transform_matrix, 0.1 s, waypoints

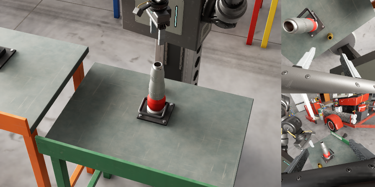R 402 -164 467, 34 88 -32, 93 -36 -1, 110. L 315 82 276, 1 0 -100, -68 -74 -1, 68. Camera 1477 622 1229, -63 -33 -70, -46 89 0
right matrix: 0.121 0.933 0.340 0.402 0.297 -0.361 0.884 -0.164 0.947 -0.007 -0.321 0.467; gripper: 0.110
left matrix: 0.738 -0.675 0.009 0.315 -0.675 -0.738 0.004 0.082 0.004 -0.009 -1.000 0.276; gripper: 0.068

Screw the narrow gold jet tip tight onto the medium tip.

right matrix: 0.121 0.933 0.340 0.403 0.297 -0.361 0.884 -0.163 0.947 -0.006 -0.321 0.467
left matrix: 0.916 -0.402 0.004 0.308 -0.402 -0.916 -0.004 0.078 0.005 0.003 -1.000 0.252
